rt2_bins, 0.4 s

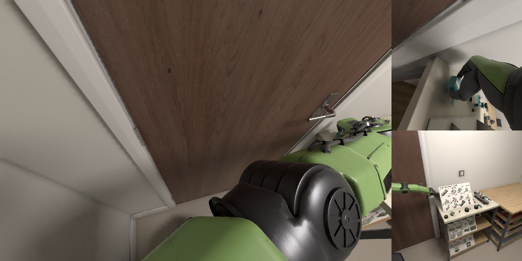R -7 -885 40, -32 -39 -86, 76 -65 1, 18, tips 15 24 124, 15 70 125, 6 45 63, -10 43 56. Base. Head -38 52. Camera 109 -47 622, 49 -38 -79, -61 -79 0

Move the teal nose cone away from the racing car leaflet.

0 128 128 111 128 128 128 246 128 128 128 128 128 128 128 128 128 128 128 128 128 128 128 128 128
